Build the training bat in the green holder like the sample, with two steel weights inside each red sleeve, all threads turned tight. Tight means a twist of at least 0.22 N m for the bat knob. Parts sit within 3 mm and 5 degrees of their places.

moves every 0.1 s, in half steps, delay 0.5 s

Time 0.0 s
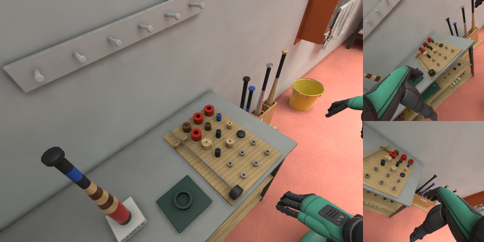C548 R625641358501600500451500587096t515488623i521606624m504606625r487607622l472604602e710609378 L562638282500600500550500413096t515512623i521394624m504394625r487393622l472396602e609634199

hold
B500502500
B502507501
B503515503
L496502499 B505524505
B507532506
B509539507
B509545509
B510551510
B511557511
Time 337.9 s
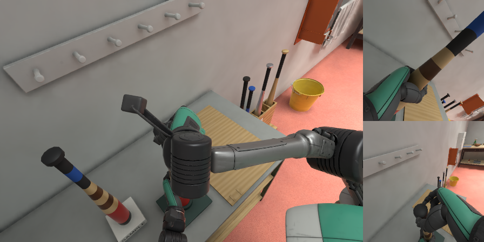C548 R480587321442573535552500585022t515522624i514574625m506545563r490542556l478542551e568590301 L487656330562512577578501437000t518448618i522439622m505458608r488412622l461392600e455683202

R499504504498460498500t500499500i500502500
R504502510498436498500i500503500
R506502511498420498500t500499500i500504500
R504502512498406498500t499495500i500505500m500499504r500499502l500500503
R500500510498398498500t500494500i501503500m500500506r500499506l500499503
R496498511498394498500t500496500m500500506l501498506
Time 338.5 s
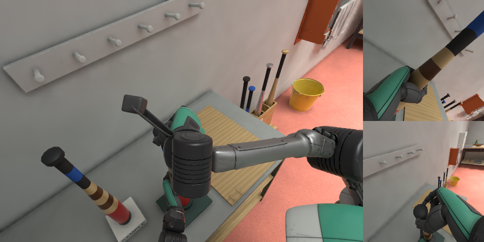C548 R480587321440574531546500589026t515518624i514575625m506545563r490541556l478542551e572589305 L486656330562512577578501437000t518448618i522439622m505458608r488412622l461392600e455683201

R494498511500392500500t500499500m500500506l500499503
R492496512498394502500r500500502
R491496510498400502500t500501500m500500503r500500502l500500502
R489498508498412500500r500500502
R488498504498424500500r500500502
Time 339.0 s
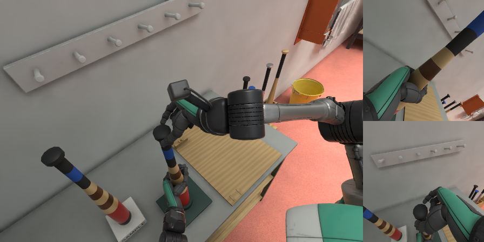C548 R480588322436575482473500596034t515513624i515580625m506544568r490540560l478541553e588599329 L486656330562511578578501438000t518448618i522439622m505459608r488412622l461392600e455683201

R492498501498448500500r500500502l500500501
R498500500500476502500
Rl501499502
R502500502l501499501
hold
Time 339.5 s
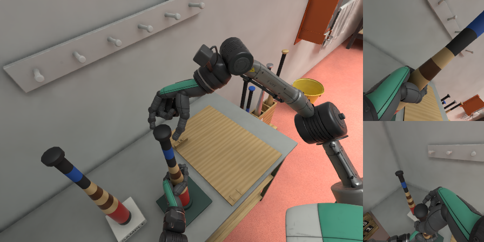C548 R480587323471575440410501544034t515513624i515580625m506544574r490540564l478540558e575610332 L486656330562511578578501438000t518448618i522439622m505459608r488412622l461392600e455683201

hold
hold
hold
Rt500503500i500497500
R498500500t500505500i500495500
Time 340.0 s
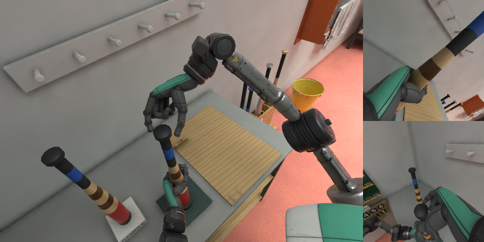C548 R480587323481574436404500528034t515513624i515580625m506544574r490540566l479539560e572610330 L487656330562511578578501438000t518448618i522439622m505459608r488412622l461392600e455683201

hold
Rt500504500i500495500
Rt500504500i500501500
R500500500500506500500t500504500
R504500497500524500500t500504500
R506500497500548500500t500501500
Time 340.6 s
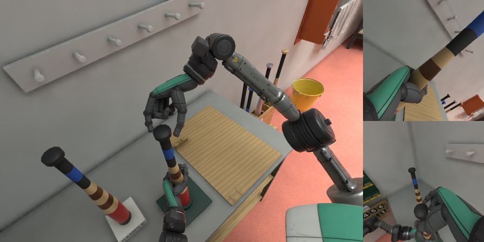C548 R479588323481574436404500528029t515517624i515577625m506544574r490540566l479539559e571610330 L486656330562511578578501438000t518448618i522439622m505459608r488412622l461392600e455683201

R509500494500570500500t500507499i500492499m500500499
R509502492500584500500t501514497i501484498m500500497r500500497l500500498e574464506
R506502489500596500500t502521495i502479496l501500497
R504502487500602500500m500500497r500500497
R502502488500606500500t503522494i503479495m500500497r500500497l501501497
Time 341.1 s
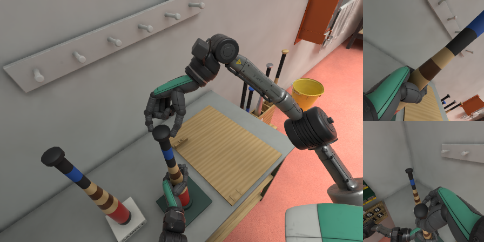C548 R479588323471575440410500544025t515521625i515578625m506544574r490540566l479539559e577611334 L486656330562511578578501438000t518448618i522439622m505459608r488412622l461392600e455683201

R500504488500606500500i502480495m500500497r500500497
R496502488500602500500m500500497r500500497l500500498
R494502491500594498500m500500497r500500497l500500498
R495502493500582498500
R495502495500568498500m500500497r499501498l500501498
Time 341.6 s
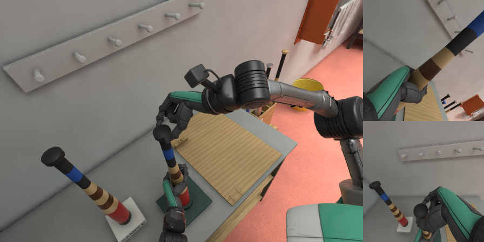C548 R480587322436574481471500596022t514522624i516574625m506544570r491540562l479539556e588597327 L486656330562511578578501438000t518448618i522439622m505458608r488412622l461392600e455683201

R497502496500542498500
hold
Rm500501498r500501499l500501499
hold
hold
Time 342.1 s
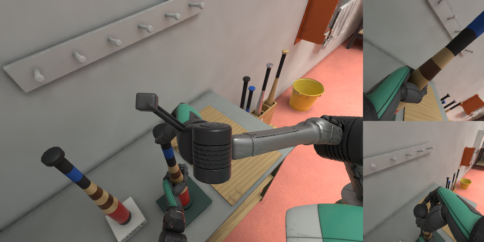C548 R480587321440574531545500589022t515522624i515574625m506544565r490540558l479540553e571589303 L486656330562512577578501437000t518448618i522439622m505458608r488412622l461392600e455683202

Rt502521495i502481496r500501499
R496502501t501510498i501491499r500501500
R496502503498494498500t501500500i501500500r500499500
R499504504498474498500t500499500i500501500r500499500
R501504506498452498500t500499500i500502500
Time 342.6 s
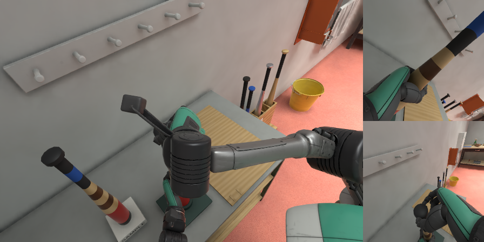C548 R480587321442574535552500585022t515522624i515574625m506545562r490541557l478541551e568590300 L487656330562512577578501437000t518448618i522439622m505458608r488412622l461392600e455683201

R506502509498430500500t500499500i500503500
R504502512498414500500t500498500i500504500
R502500512498402498500t499494500i500505500m500499505r500499502l500499501
R498500511498396498500i500503500m500498507r500499506l500498505
R496498511498392498500t500497499m500499508l501498505
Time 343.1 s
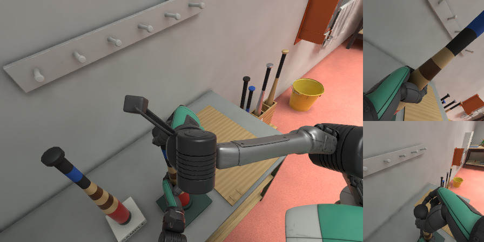C548 R479587321438574525537500593027t515518625i515575625m506545562r490541556l478541551e574589307 L486656330562512578578501437000t518448618i522439622m505459608r488412622l461392600e455683201

R494498511498392500500m500500506l500499502
R492496512498396502500m500500504r500500502l500500502
R489498508498404502500m500500503r500500502
R489498506498416502500r500500502
R490498504498432500500r500500502l501500502
